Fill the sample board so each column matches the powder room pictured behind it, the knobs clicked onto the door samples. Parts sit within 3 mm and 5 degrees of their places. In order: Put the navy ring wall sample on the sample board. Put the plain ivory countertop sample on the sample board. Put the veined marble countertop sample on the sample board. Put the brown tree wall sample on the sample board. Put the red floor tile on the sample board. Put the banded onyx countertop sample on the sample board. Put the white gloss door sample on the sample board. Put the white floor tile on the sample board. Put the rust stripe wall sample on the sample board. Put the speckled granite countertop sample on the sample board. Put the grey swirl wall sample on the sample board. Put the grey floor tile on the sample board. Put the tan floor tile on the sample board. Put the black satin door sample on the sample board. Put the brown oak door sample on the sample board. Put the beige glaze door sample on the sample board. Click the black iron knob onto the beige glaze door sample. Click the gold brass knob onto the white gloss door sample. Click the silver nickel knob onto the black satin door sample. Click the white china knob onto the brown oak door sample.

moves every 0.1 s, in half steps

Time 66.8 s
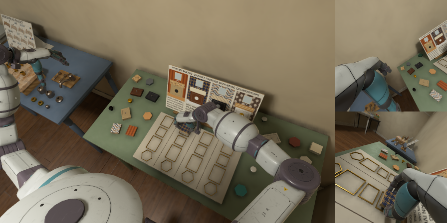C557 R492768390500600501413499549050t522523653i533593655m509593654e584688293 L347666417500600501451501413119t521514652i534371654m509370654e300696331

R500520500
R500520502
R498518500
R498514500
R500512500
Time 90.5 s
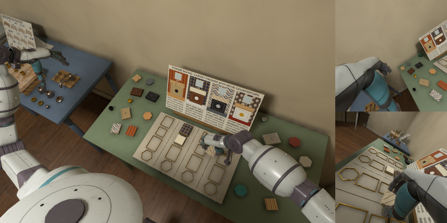C557 R524766355500600500421500561044t521525653i534589654m509589654e606682249 L347666417500600501451500413119t521514652i534371654m509370654e300696331

R430504529502474500500e478516569
R452510518500482502500e482514548
R470514509500490502500e489512531
R489508506e494506513
hold
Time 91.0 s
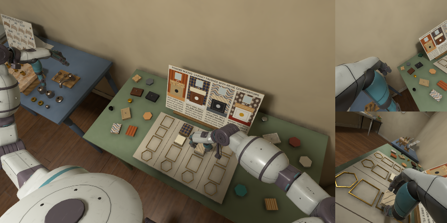C557 R512768359499600500413499548044t522525653i533589655m509589654e601685261 L347666417500600500451500413119t521514652i534371654m509370654e300697331

R500496500
hold
hold
hold
R500506500
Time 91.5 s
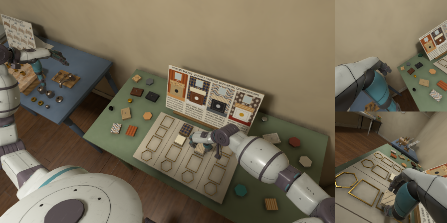C557 R512768359499600501413499549044t521525653i533589655m509589654e601685261 L347666417500600501451501413119t521514652i534371654m509370654e300696331

R500512498500498500500
R500518498
R500518500
R500516500
R500512500
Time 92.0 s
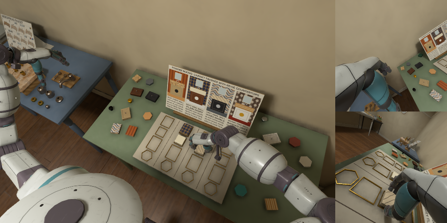C557 R512773359499600501412499548044t521525653i533589655m509589654e601687261 L347666417500600501451501413119t521514652i534371654m509370654e300696331

R500510500
R500510500
hold
hold
hold
Rt501523495i499489498m500489497
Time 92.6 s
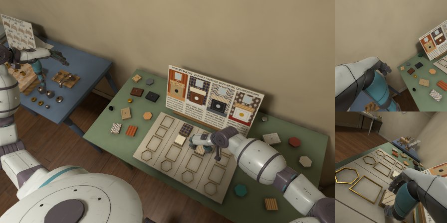C557 R512774359499600501412499548044t521525653i533589655m509589654e600689261 L347666417500600501451501413119t521514652i534371654m509370654e300696331

R500498500t500508499i500496499m500496499
Rt500499500i500501500m500501500
hold
Ri500501500
Rt500500499i500501500m500501500
Rt500498500i500503500m500503500
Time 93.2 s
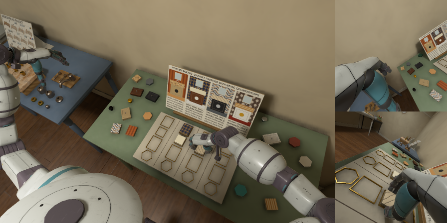C557 R512774359499600501412499548049t521523653i534592655m509592655e600688261 L347666417500600501451501413119t521514652i534371654m509370654e300696331

R500496500t500494500i500506500m500507500
R500484500t500491500i500509500m500509500
R502470498t500490500i500510500m500510500
R509468497500498500500t500494500
R517474497500496500500
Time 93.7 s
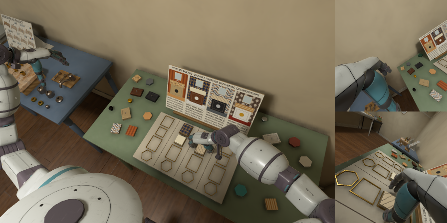C557 R513769359499600501412499547071t521512653i534603655m509604655e601686260 L347666417500600501451501413119t521514652i534371654m509370654e300696331

R537484494500490500500e509484485
R561492488498484500500
R584500484498478500500
R597504480498472500500
R607506479500472500500e509498469
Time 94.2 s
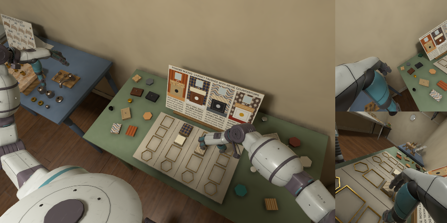C557 R530767356500600501405499532073t521512653i534604655m509605655e604685253 L347666417500600501451501413119t521514652i534371654m509370654e300696331

R609508480500472500500e508494475
R609508480498470498500
R607506479498470498500
R607508477498472498500e501496494
R609508478498472498500e502494500
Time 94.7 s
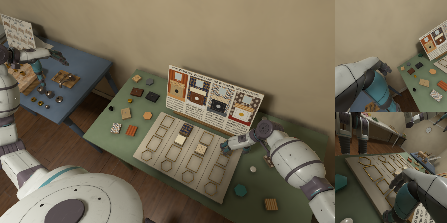C557 R559769350500600502400499506073t521512653i534604655m509605655e605684247 L347666417500600501451501413119t521514652i534371654m509370654e300696331

R609506480498470498500e501494508
R609510478496470499500e498498514
R609506480498472498500e497496518
R607508479498472498500e497496520
R599510480498474498500e496498524
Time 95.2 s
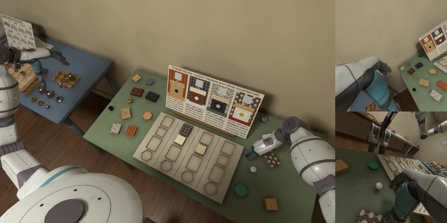C557 R588771345499600502402499479073t521512653i534604655m509605655e605683249 L347666417500600501451501413119t521514652i534371654m509370654e300696331

R588508482498476498500
R567506489499482496500
R546508492497486495500
R523504496
hold
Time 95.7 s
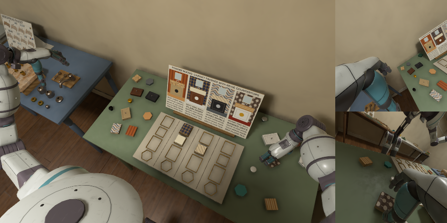C557 R603773342499600501406499465073t521512653i534604655m509605655e604684254 L347666417500600501451501413119t521514652i534371654m509370654e300696331

hold
hold
R502514502
R504528503
R502534502
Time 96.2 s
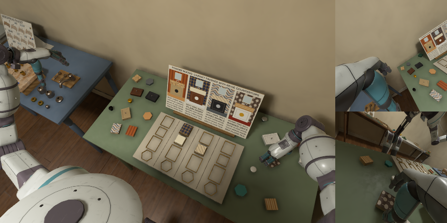C557 R604775342500600500406500465073t521512653i534604655m509605655e603685255 L346666417500600501451501413119t521514652i534371654m509370654e300696331

R502528502
R500516500
hold
R500498500
hold
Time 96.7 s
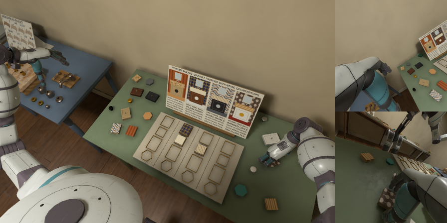C557 R604779342500600500406500465073t521512653i534604655m509605655e603687256 L347666417500600501451501413119t521514652i534371654m509370654e300696331

Rt500504500i500498500m500498500
R500502500t500508500i500495500m500494500
R500502500502500500500t500510500i500492500m500491500
R500502500t500511500i500490500m500490500
Rt500510500i500489500m500490500
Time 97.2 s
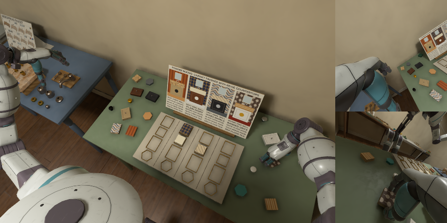C557 R604779342500600501406501465053t521522653i534595655m509595655e603687255 L347666417500600501451501413119t521514652i534371654m509370654e300696331

Rt500497500i500499500m500499500
Rt501510499i499496499m500495498
Rt502524495i499490498m499490496
R500498500t503534492i499485497m499485495
R500486500i499485497e504486501
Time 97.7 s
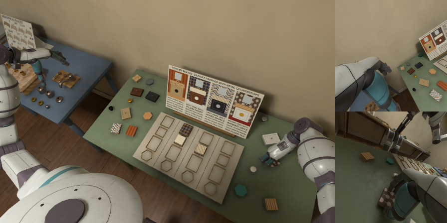C557 R604779342500600501406500465050t522523653i534594654m509594654e603687255 L347666417500600501451501413119t521514652i534371654m509370654e300696331

R496472501t503534491i499482496m499482495
R485460506500506500500
R472460508498514500500
R455466517500522500500
R439478522500528500500
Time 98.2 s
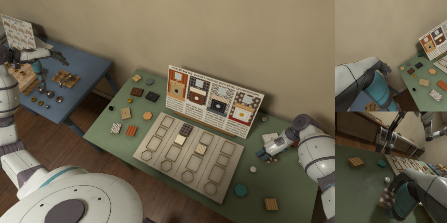C557 R596770345501600501403501476050t522523653i534593654m509593654e605683252 L347666417500600501451501413119t521514652i534371654m509370654e300696331

R429490523500532502500t502533492i498484497m500484496e505496481
R424494528502534502500e505496483
R422498530502536502500t502531492e503502482
R420502527502538502500e503506482
R421500525502538502500t502530493i499485498m499485496e503504484
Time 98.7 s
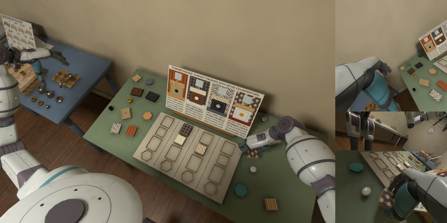C557 R576769352501600500400501509050t521523653i534593654m509593654e606683248 L347666417500600501451501413119t521514652i534371654m509370654e300696331

R421500525502536502500e502502488
R422500528502536500500t502529493
R422500528502536500500
R429500527502532502500t502528494i498486497
R438500522502528502500
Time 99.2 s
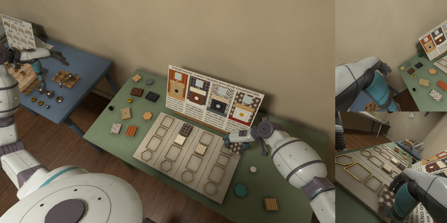C557 R556769359501600499408501539050t521523653i533593655m509593654e606683247 L346666417500600501451501413119t521514652i534371654m509370654e300696331

R453502516502522500500e499496504
R466500510502516500500m499486496e502492502
R483500505
R494502501t502529493
hold
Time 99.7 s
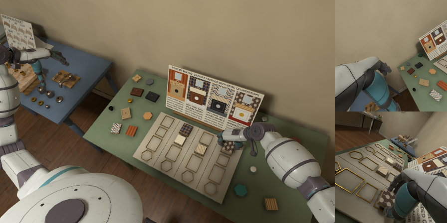C557 R550769361500600500412500548050t521523653i533593655m509593654e606683248 L347666417500600501451501413119t521514652i534371654m509370654e300696331

hold
R500506500502500502500t502531493i499485497m500485496
R500512500
R500518498
R500518500
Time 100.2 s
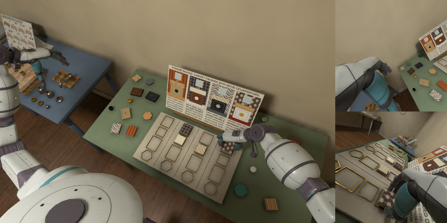C557 R550771360499600501412499548050t521523653i533593655m509593655e605684248 L347666417500600501451501413119t521514652i534371654m509370654e300696331

R500516500
R500512500
R500510500
R500510500
hold
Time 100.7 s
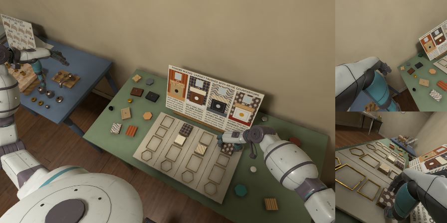C557 R550775360499600501412499548050t521523653i533593655m509593655e605686248 L347666417500600501451501413119t521514652i534371654m509370654e300696331

hold
Rt502523495i499489498m499489497
R500498500t500508499i500496499m500496499
Rt500499500i500501500m500501500
hold
Ri500501500m500501500
Rt500500499i500501500
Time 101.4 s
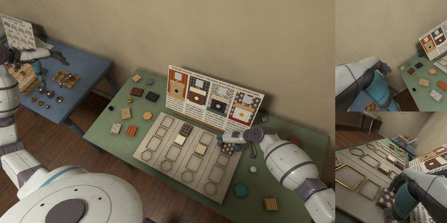C557 R550774360499600501412499548055t521520653i533595655m509595655e605686248 L347666417500600501451501413119t521514652i534371654m509370654e300696331

Rt500498500i500503500m500503500
R500498500t500493500i500506500m500507500
R500486500t500491500i500508500m500509500
R502472500t500494500i500505500m500505500
R506466499t500498500e505480497
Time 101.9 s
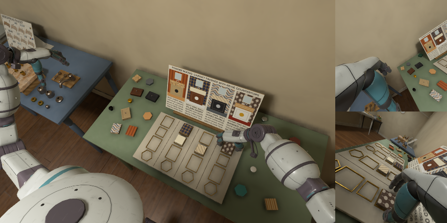C557 R550770361499600501412499548071t521512653i534603655m509603655e605685248 L347666417500600501451501413119t521514652i534371654m509370654e300696331

R512470498
R531482495
R552492492
R575500488
R591504487e506494479
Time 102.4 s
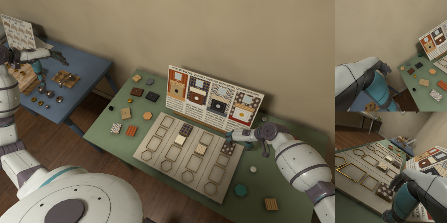C557 R563767359499600501412499548071t521512653i534603655m509603655e607683243 L347666417500600501451501413119t521514652i534371654m509370654e300696331

R600506486498502500500e505494483
R601506491498506500500e503498484
R602506495500512498500e500500486
R602506499500518498500e502498488
R597504504500526500500e502498490
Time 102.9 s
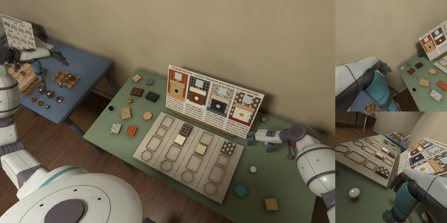C557 R591769357499600501418499557071t521512653i534603655m509603655e607682239 L347666417500600501451501413119t521514652i534371654m509370654e300696331

R592504509498532500500
R587498515500534498500
R579500515500536498500
R575500515500536498500
R576498517500536498500e502492502
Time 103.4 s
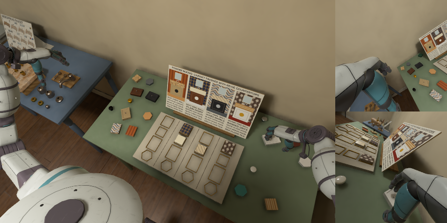C557 R613769361499600500440499580070t521512653i534603655m509603655e607682238 L347666417500600501451501413119t521514652i534371654m509370654e300696331

R576500517500536498500e501490504
R576500517500536498500e501494506
R575502515500536498500e499498508
R572502516501534496500e498498512
R564504515503530496500e498498514
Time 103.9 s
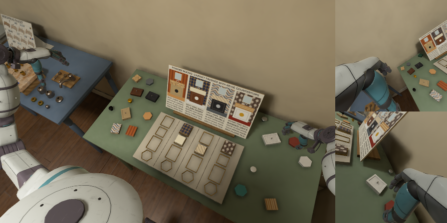C557 R633769366499600500468500595070t521512653i534603655m509603655e607681241 L347666417500600501451501413119t521514652i534371654m509370654e300696331

R551510511502524498500e500502514
R535514508500516498500
R517518505500510498500
R508512503
hold
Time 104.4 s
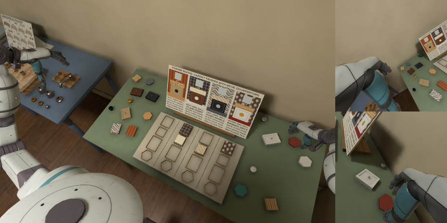C557 R640772367499600501479499598070t521512653i534603655m509603655e607682244 L347666417500600501451501413119t521514652i534371654m509370654e300696331

hold
hold
R500516500
R500530500500498500500
R500536500
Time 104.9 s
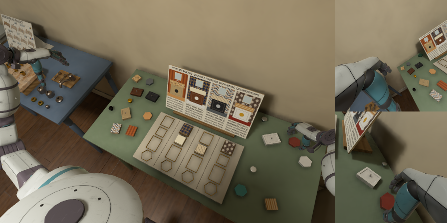C557 R639777367499600501478499598070t521512653i534603655m509603655e606684245 L346666417500600501451501413119t521514652i534371654m509370654e300696331

R502528500
R500516500
hold
hold
hold
hold
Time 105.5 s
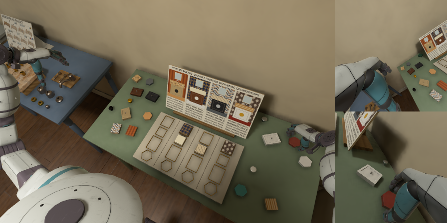C557 R640779367500600501478499598070t521512653i534603655m509603655e605687246 L346666417500600501451501413119t521514652i534371654m509370654e300696331

R500502500t501505500i500497500m500496500
Rt501508500i500493500m500493500
Rt500511500i500490500m500490500
Rt500511500i500489500m500489500
Rt500505500i500498500m500498500
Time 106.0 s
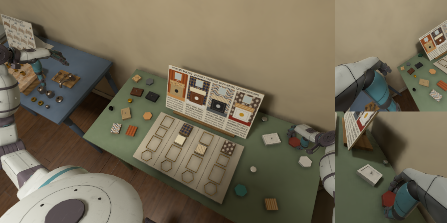C557 R640780367500600501478499598051t521522653i534593655m509593655e605687246 L347666417500600501451501413119t521514652i534371654m509370654e300696331

Rt501506499i500498499m500497498
Rt502519496i499492498m499492497
R500498500t502530492i498485497m499485495
R498486500t502530493
R494470497t502531492i499481497m500482495
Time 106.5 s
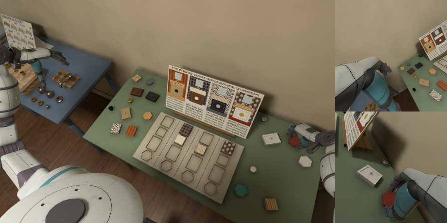C557 R639778367500600501478499598048t522525653i533593654m509593654e605686245 L347666417500600501451501413119t521514652i534371654m509370654e300696331

R477458490498498500500t502531492
R459458479498496500500t502532492i499482497e513462458
R436464469500496500500i498483496e514462441
R418476458500494500500i498484497m499484496e512468429
R406488454500492500500t503531492i498485497m499485496e509476433
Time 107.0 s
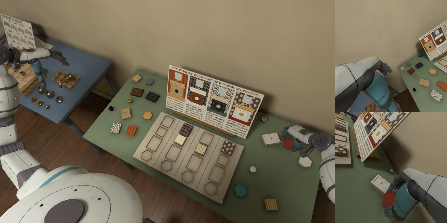C557 R624769359501600500474500597048t521524653i534591655m509592654e609678233 L347666417500600501451501413119t521514652i534371654m509370654e300696331

R404496454500492502500e506482440
R404498454500492502500t503530493m499486496e503484446
R404500454500492502500t503529493i499486497e500486449
R402500453500492502500e500488453
R402500453500492502500t502529493e499490457
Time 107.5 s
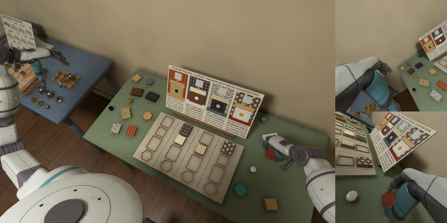C557 R598769346501600501468500595048t521524653i534592655m509592654e610673218 L347666417500600501451501413119t521514652i534371654m509370654e300696331

R402502453500492502500e498492461
R404498454500492502500e498492465
R404500454500492502500e497494469
R404500454500492502500
R402500455500492502500
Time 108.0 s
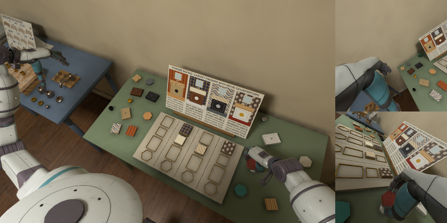C557 R573769334501600501461499592048t521524653i534591655m509592654e609671208 L347666417500600501451501413119t521514652i534371654m509370654e300696331

R404500454498492502500
R404500454498492502500
R404500454500492502500
R404500454500492502500
R404500454500492502500e499504494
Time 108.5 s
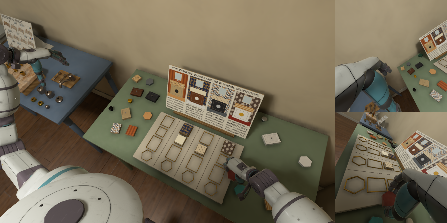C557 R547769321500600501455500589048t521524653i534591655m509592654e608673203 L347666417500600501451501413119t521514652i534371654m509370654e300696331

R402500453500492502500
R404500456500492500500
R412500459498492500500
R423500463498494502500
R442500472500496502500
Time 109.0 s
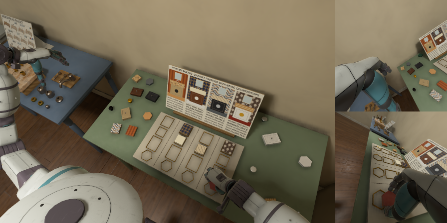C557 R524769309500600500449500586048t521524653i534591655m509592654e608677204 L346666417500600501451501413119t521514652i534371654m509370654e300696331

R461502481500496502500
R479502490
hold
hold
hold
R500506500
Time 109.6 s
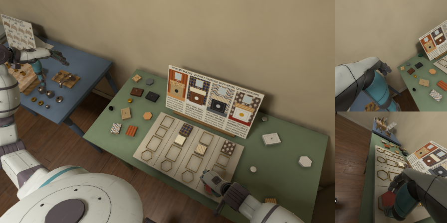C557 R520769307500600500448500585048t521524653i534591655m509592654e608679204 L347666417500600501451501413119t521514652i534371654m509370654e300696331

R500512498502500500500
R498516498
R500518500
R500516500
R500512500
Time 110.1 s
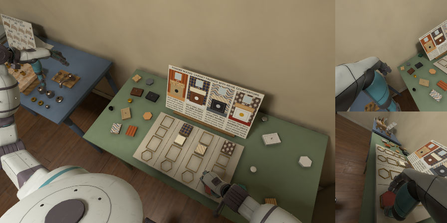C557 R520773307499600501448499585048t521524653i534591655m509592654e607681204 L347666417500600501451501413119t521514652i534371654m509370654e300696331

R500510500
R500508500
R500506500
hold
hold
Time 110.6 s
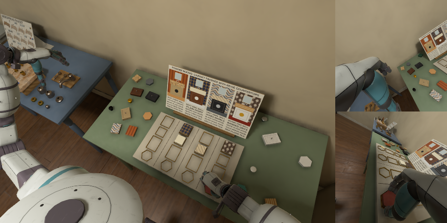C557 R520775307499600501448499585048t521524653i534592655m509592654e607682205 L347666417500600501451501413119t521514652i534371654m509370654e300696331

R500500500t502522496i499489498m500490498
Rt501507499i500496499m500496499
Rt500499500i500501500m499500500
R500500500m500501500
Ri500501500
Rt500499500i500501500m500501500
Rt500498500i500503500m500503500
R500496500t500493500i500506500m500507500
R500484500t500492500i500507500m500508500e502488500
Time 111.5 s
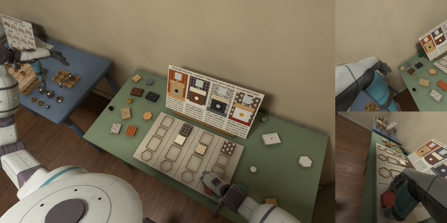C557 R520775307499600501448499585058t521519653i534596655m509597655e607681205 L347666417500600501451501413119t521514652i534371654m509370654e300696331

R500472500500502500500t500495500m500504500e503482496
R504466499i500502500
R509470495500502500500
R526480492500506500500t500501500
R546490490500510500500
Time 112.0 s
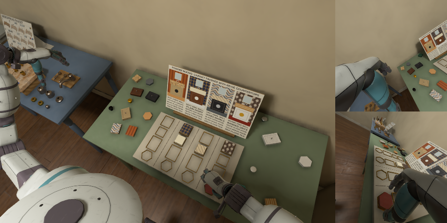C557 R523767306500600501450499587067t521514653i534601655m509601655e607677201 L346666417500600501451501413119t521514652i534371654m509370654e300696331

R566500483498514500500
R581504477498518500500
R592506473500522500500
R596508472500522498500
R596508472500522500500
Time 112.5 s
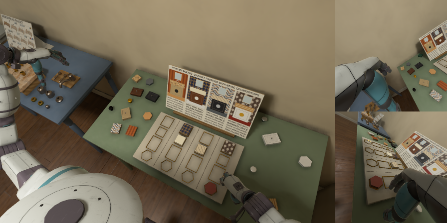C557 R545768301500600501466499594066t521515653i534601655m509601655e604669183 L347666417500600501451501413119t521514652i534371654m509370654e300696331

R598508474500522500500
R598508474500524500500
R598508474500524498500
R598508472500522498500
R596508472498522500500
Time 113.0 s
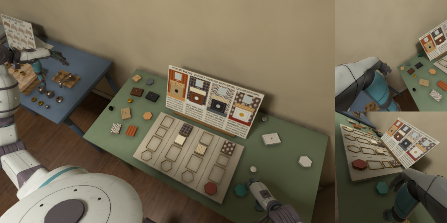C557 R571770294500600501486499599066t521515653i534601655m509601655e598662170 L347666417500600501451501413119t521514652i534371654m509370654e300696331

R587508476498520500500
R574508480500518498500
R558508483500514498500
R540506489500508498500
R519504495500504500500
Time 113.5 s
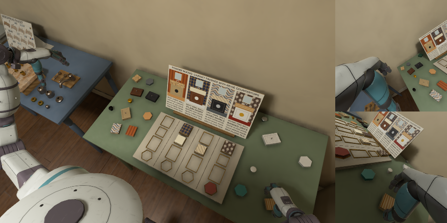C557 R589772289500600501500499600066t521515653i534601655m509601655e596659165 L347666417500600501451501413119t521514652i534371654m509370654e300696331

hold
R500500500
hold
R500502500
R500512500500498498500
R500522500
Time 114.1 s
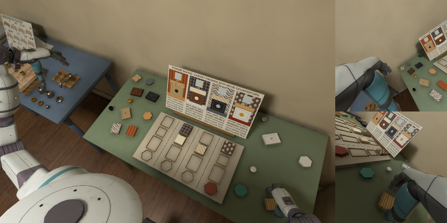C557 R590774289500600501501499600066t521515653i534601655m509601655e596660165 L347666417500600501451501413119t521514652i534371654m509370654e300696331

R500528500
R500524500
R500514500
hold
hold
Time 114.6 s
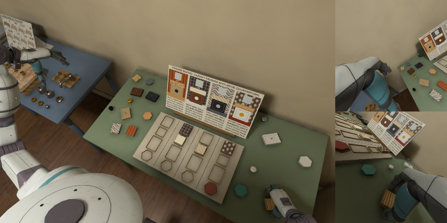C557 R590778289500600501500499600066t521515653i534601655m509601655e597661167 L347666417500600501451501413119t521514652i534371654m509370654e300696331

hold
R502502500t500504500i500496500m500496500
Rt500507500i500493500m500493500
R500502500t500510500i500490500m500490500
Rt500511500i500490500m500489500
Rt500510500i500495500m500495500
